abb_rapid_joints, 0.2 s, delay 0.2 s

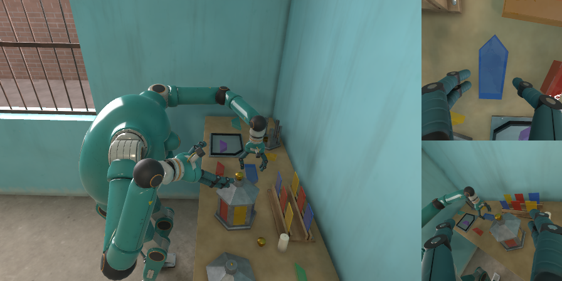R joints 19 57 65 134 112 -87 114, 344 -323 1157, 67 66 -34, 52 -75 -41, 126, tips 0 -75 146, 12 74 147, -12 74 147. L joints 103 38 -75 83 -90 86 -113, 530 37 871, -1 -1 -100, -100 -1 2, 73, tips 0 46 145, 12 -45 147, -12 -44 147. Torso joints 429. Base. Camera 332 -951 1627, 0 85 -53, 100 1 2
T_ROB_R: MoveAbsJ [19.2,57.1,65.3,134.4,112.3,-86.9,113.7], vmax, fine, tool0;
T_ROB_R: g_MoveTo 126.1;
T_ROB_R: Set_thumb [0.0,-74.9,145.6];
T_ROB_R: Set_index [11.5,73.7,146.7];
T_ROB_R: Set_middle [-11.5,73.7,146.7];
T_ROB_L: MoveAbsJ [102.8,38.4,-75.2,82.7,-90.3,86.4,-113.1], vmax, fine, tool0;
T_ROB_L: g_MoveTo 73.2;
T_ROB_L: Set_thumb [0.0,45.7,145.3];
T_ROB_L: Set_index [11.5,-44.7,146.7];
T_ROB_L: Set_middle [-11.5,-44.5,146.7];
Set_torso [428.7];
Set_base [0.0,0.0,0.0];

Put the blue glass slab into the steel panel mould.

T_ROB_R: Set_index [11.5,73.6,146.8];
T_ROB_L: MoveAbsJ [102.1,38.6,-75.6,83.3,-91.2,85.5,-113.3], vmax, fine, tool0;
T_ROB_L: g_MoveTo 73.7;
T_ROB_L: Set_thumb [0.0,46.0,145.3];
T_ROB_L: Set_index [11.5,-45.1,146.7];
T_ROB_L: Set_middle [-11.5,-44.8,146.7];
Set_base [0.0,0.1,0.0];
